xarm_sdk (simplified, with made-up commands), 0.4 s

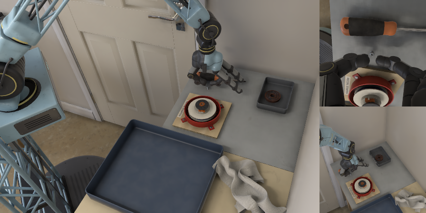R 722 -115 30, 0 0 -100, 76 -66 0, 11, tips 0 -18 158, 30 124 157, 0 16 160, -30 125 157. Base. Camera 276 -908 936, 19 65 -74, 90 -42 -14
arm.set_servo_cartesian([722.3, -115.1, 30.5, -179.9, 0.2, 49.0])
arm.set_gripper_position(64)
arm.move_thumb(0.0, -18.5, 158.0)
arm.move_index(30.3, 124.1, 156.9)
arm.move_middle(0.0, 16.2, 159.7)
arm.move_ring(-30.3, 124.8, 156.7)
base.move(0.0, 0.0, 0.0)

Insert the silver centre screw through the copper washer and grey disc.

arm.set_servo_cartesian([721.4, -114.9, 25.3, -179.9, 0.2, 49.0])
arm.move_thumb(0.0, -18.3, 158.1)
arm.move_index(30.3, 124.4, 156.6)
arm.move_middle(0.0, 16.6, 159.9)
arm.move_ring(-30.3, 125.7, 155.8)
base.move(-0.2, 0.0, 0.0)
